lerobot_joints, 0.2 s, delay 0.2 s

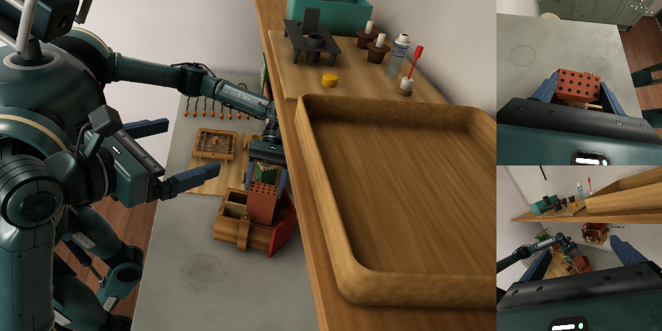R joints 23 56 49 128 -74 84 6, 341 -332 505, 78 62 -13, 61 -79 -7, 110. L joints 77 15 -76 59 -62 73 -71, 536 -46 185, -22 -71 -67, -95 30 0, 72. Torso joints 408. Base. Camera 352 -792 822, 14 79 -60, 99 -10 11
{"right_j1.pos": 22.6, "right_j2.pos": 55.7, "right_j3.pos": 48.9, "right_j4.pos": 127.9, "right_j5.pos": -74.3, "right_j6.pos": 84.0, "right_j7.pos": 6.1, "right_grip.pos": 100, "left_j1.pos": 76.9, "left_j2.pos": 14.8, "left_j3.pos": -76.0, "left_j4.pos": 59.3, "left_j5.pos": -61.9, "left_j6.pos": 73.3, "left_j7.pos": -70.9, "left_grip.pos": 66, "t1.pos": 407.6, "forward.pos": 0.0, "left.pos": 0.0, "turn_left.pos": 0.0}

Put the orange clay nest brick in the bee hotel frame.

{"right_j1.pos": 22.6, "right_j2.pos": 55.6, "right_j3.pos": 49.0, "right_j4.pos": 128.0, "right_j5.pos": -74.3, "right_j6.pos": 84.0, "right_j7.pos": 6.1, "right_grip.pos": 100, "left_j1.pos": 75.8, "left_j2.pos": 14.6, "left_j3.pos": -76.1, "left_j4.pos": 58.6, "left_j5.pos": -62.2, "left_j6.pos": 72.8, "left_j7.pos": -72.0, "left_grip.pos": 57, "t1.pos": 407.8, "forward.pos": -0.1, "left.pos": 0.2, "turn_left.pos": 0.0}
